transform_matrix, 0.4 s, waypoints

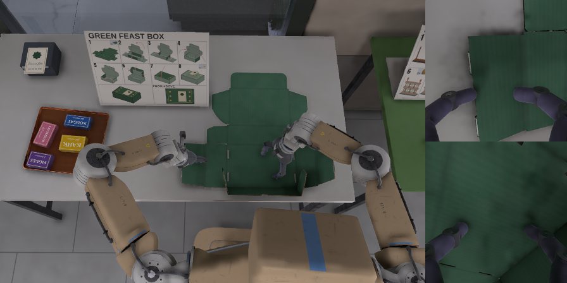R 418 -35 19, -13 24 -96, -89 -45 1, 76, tips 0 -46 146, 0 47 146. L 409 252 31, 21 -18 -96, 0 -98 18, 44, tips 0 29 130, 0 -32 133. Base. Camera 29 160 1297, 34 1 -94, 5 -100 1
right matrix: 0.427 -0.895 -0.131 0.418 -0.861 -0.446 0.244 -0.035 -0.277 0.009 -0.961 0.019; gripper: 0.076; thumb: 0.000 -0.046 0.146; index: 0.000 0.047 0.146
left matrix: 0.979 -0.003 0.206 0.409 0.034 -0.983 -0.179 0.252 0.203 0.182 -0.962 0.031; gripper: 0.044; thumb: 0.000 0.029 0.130; index: 0.000 -0.032 0.133
base: 0.000 0.000 0.000

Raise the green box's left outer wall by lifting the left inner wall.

right matrix: 0.428 -0.895 -0.123 0.417 -0.861 -0.446 0.246 -0.035 -0.275 0.001 -0.961 0.008; gripper: 0.073; thumb: 0.000 -0.049 0.146; index: 0.000 0.042 0.148
left matrix: 0.978 -0.034 0.204 0.410 0.029 -0.955 -0.296 0.223 0.204 0.295 -0.933 0.067; gripper: 0.033; index: 0.000 -0.020 0.128
